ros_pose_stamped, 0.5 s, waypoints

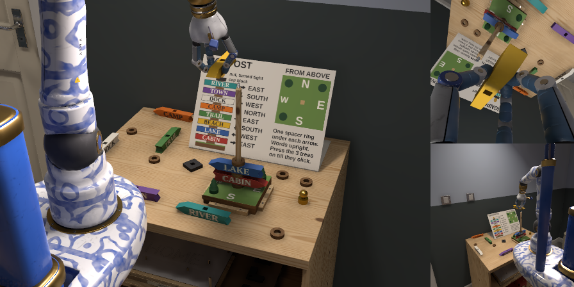R 440 -154 1149, 23 -6 -97, 0 100 -6, 15, tips 0 -23 146, 6 11 142, -5 11 142. Base. Camera -708 -616 1666, 80 32 -51, 37 -93 -2
pose: {position: {x: 0.4405, y: -0.1544, z: 1.1494}, orientation: {x: -0.002, y: 0.993, z: -0.032, w: 0.114}}
gripper: {position: 0.0155}
thumb: {thumb_x: 0.0000, thumb_y: -0.0232, thumb_z: 0.1465}
index: {index_x: 0.0057, index_y: 0.0107, index_z: 0.1418}
middle: {middle_x: -0.0054, middle_y: 0.0107, middle_z: 0.1417}
base: {forward: 0.0000, left: 0.0000, turn_left: 0.000}

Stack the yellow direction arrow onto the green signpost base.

pose: {position: {x: 0.4332, y: -0.1677, z: 1.1467}, orientation: {x: 0.002, y: 0.993, z: -0.033, w: 0.112}}
gripper: {position: 0.0009}
thumb: {thumb_x: 0.0000, thumb_y: 0.0041, thumb_z: 0.1319}
index: {index_x: -0.0102, index_y: -0.0057, index_z: 0.1278}
middle: {middle_x: 0.0095, middle_y: -0.0057, middle_z: 0.1277}
base: {forward: -0.0001, left: 0.0000, turn_left: 0.000}
